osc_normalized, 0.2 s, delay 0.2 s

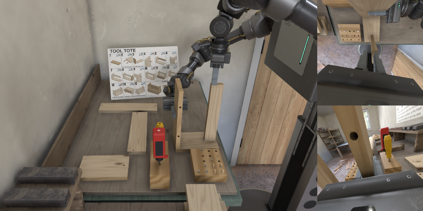R 530 -21 175, 0 100 0, 100 0 -1, 18. L 396 -11 338, 0 -1 -100, -27 -96 1, 20. Base. Camera 663 854 741, -5 -86 -51, -100 6 1

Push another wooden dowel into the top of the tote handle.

[0.000, 0.000, 0.000, 0.000, 0.000, 0.000, 0.17, 0.000, 0.000, 0.000, 0.000, 0.000, 0.000, 0.63, 0.000, 0.000, 0.000]
